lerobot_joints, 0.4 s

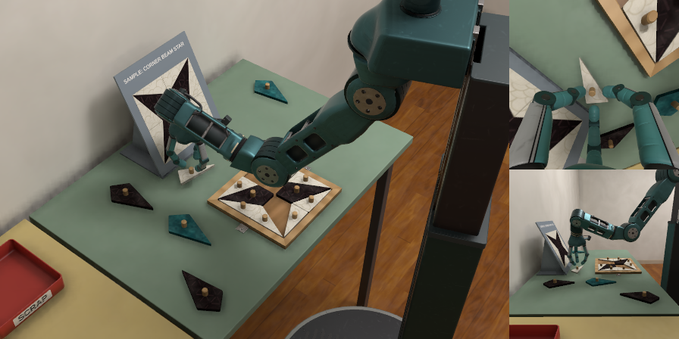R joints 7 30 83 -42 -106 -109, 528 -126 52, -1 0 -100, 6 100 0, 31, tips 0 -24 152, 21 12 152, -20 12 152. Torso joints 652. Base. Camera -24 1076 1290, 22 -68 -69, -95 -30 0
{"j1.pos": 7.1, "j2.pos": 30.3, "j3.pos": 83.5, "j4.pos": -41.6, "j5.pos": -106.0, "j6.pos": -108.8, "grip.pos": 21, "thumb_x.pos": 0.0, "thumb_y.pos": -23.7, "thumb_z.pos": 152.1, "index_x.pos": 20.6, "index_y.pos": 11.9, "index_z.pos": 152.5, "middle_x.pos": -20.5, "middle_y.pos": 11.8, "middle_z.pos": 152.2, "t1.pos": 652.2, "forward.pos": 0.0, "left.pos": 0.0, "turn_left.pos": 0.0}

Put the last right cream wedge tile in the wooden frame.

{"j1.pos": 7.2, "j2.pos": 30.9, "j3.pos": 80.8, "j4.pos": -41.4, "j5.pos": -104.5, "j6.pos": -106.9, "grip.pos": 21, "thumb_x.pos": 0.0, "thumb_y.pos": -23.4, "thumb_z.pos": 151.7, "index_x.pos": 20.6, "index_y.pos": 11.7, "index_z.pos": 152.1, "middle_x.pos": -20.4, "middle_y.pos": 12.3, "middle_z.pos": 152.0, "t1.pos": 652.2, "forward.pos": -0.1, "left.pos": 0.0, "turn_left.pos": 0.0}
